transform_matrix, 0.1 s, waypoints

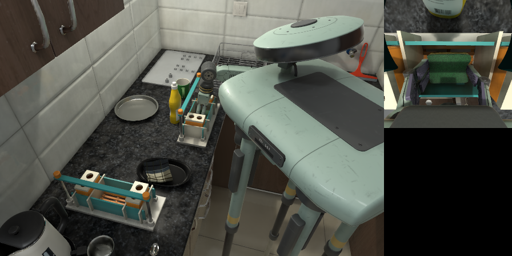R 619 -1 58, 7 8 -99, 74 -67 0, 81. Base. Camera -329 531 907, 68 -34 -65, -45 -89 0
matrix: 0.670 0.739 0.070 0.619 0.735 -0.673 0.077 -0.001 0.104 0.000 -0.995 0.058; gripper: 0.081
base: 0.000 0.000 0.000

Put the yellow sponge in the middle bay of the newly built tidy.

matrix: 0.670 0.739 0.070 0.621 0.735 -0.673 0.077 -0.002 0.104 0.000 -0.995 0.058; gripper: 0.099
